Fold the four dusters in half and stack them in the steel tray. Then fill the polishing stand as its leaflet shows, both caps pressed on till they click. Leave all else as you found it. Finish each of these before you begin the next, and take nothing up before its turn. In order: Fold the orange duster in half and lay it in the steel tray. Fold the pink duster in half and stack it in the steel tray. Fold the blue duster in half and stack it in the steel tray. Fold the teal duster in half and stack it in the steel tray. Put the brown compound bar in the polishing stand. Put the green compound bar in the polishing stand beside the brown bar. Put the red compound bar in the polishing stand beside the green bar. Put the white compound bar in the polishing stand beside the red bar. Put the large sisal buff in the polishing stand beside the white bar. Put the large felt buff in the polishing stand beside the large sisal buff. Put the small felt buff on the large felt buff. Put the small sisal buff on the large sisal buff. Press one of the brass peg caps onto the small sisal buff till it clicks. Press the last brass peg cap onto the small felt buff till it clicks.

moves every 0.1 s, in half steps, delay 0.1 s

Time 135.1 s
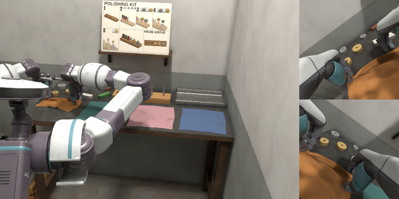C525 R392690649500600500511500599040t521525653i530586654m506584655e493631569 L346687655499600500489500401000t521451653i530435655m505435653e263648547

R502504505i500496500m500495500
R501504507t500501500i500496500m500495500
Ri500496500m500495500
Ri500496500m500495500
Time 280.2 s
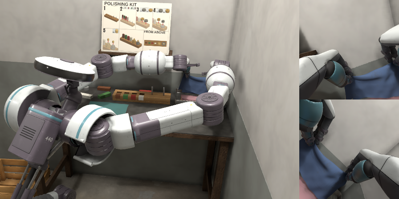C525 R612655677524585548499451587000t521554654i531570656m506559654e570633520 L567654681525587542500543410000t520452653i530435655m506427653e437628636

R498458486494500499500 L498462483496502500500e498474495
R498458477493500501500 L498462477496502500500
R499466470493502501500 L497468471496500500500
R498476470495502502500e503490477 L498476470495500502500
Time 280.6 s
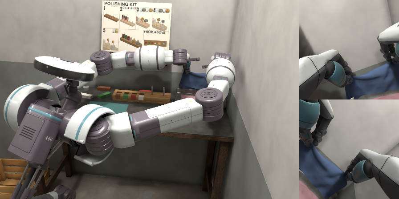C525 R612646674524587544500455589000t521554654i531570656m506559654e569628520 L566646678525588539499541409000t520452653i530435655m506427653e437623635

R496488469495502502500 L498488470495502502500
R497496467493502501500 L499498468496502500500
R498496465493500501500 L497500467496500500500
R496498464493500501500 L496498464495500502500
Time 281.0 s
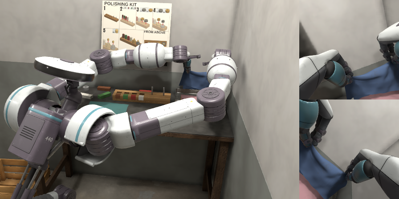C525 R611643667524589540502459591000t521554654i531570656m506559654e570625514 L566643671525590536498538407000t520452653i530435655m506427653e436621635

R496500460 L496498460495502502500e498488499
R495500457495502502500 L496500460
R495500457493502501500 L496500460496500500500i500512496
R495498457493502501500t501513496 L495502457495500502500i500511496
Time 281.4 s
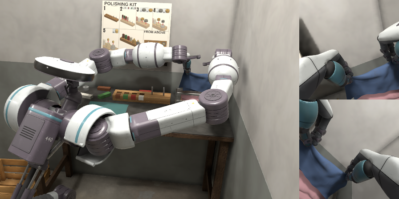C525 R610643658524590536503462593000t521554654i531570656m506560654e571624507 L564642663525591533497535406000t520452653i530435655m506427653e436620634

R495498457495500502500t501511496 L495502457495500502500
R496500455493500501500 L497500458495500502500
R495500457493502501500i499488496 L497500458496502500500e500492496
R494500459493502501500t501513496e503504468 L496500460496502500500e496478494
